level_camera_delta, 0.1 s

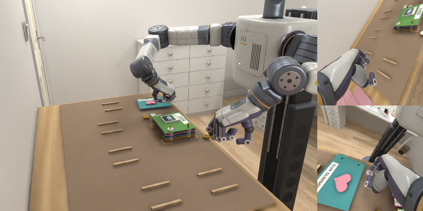R 17 472 1159, -6 97 25, 98 2 17, 7, tips 18 31 106, 18 62 108, 6 44 65, -10 41 58, -22 41 53. L 173 371 623, 0 100 0, 97 0 -25, 20, tips 17 -23 107, 17 -71 108, 6 -44 74, -10 -40 66, -21 -39 59. Base. Camera 518, -1 39 92, 100 2 0

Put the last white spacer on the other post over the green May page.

R513481458494521504497t500501499i501497499m500500503r500500502l500500501 L500500500500500500499t500500500i500500500m500500500r500499500l500500500 B500500500
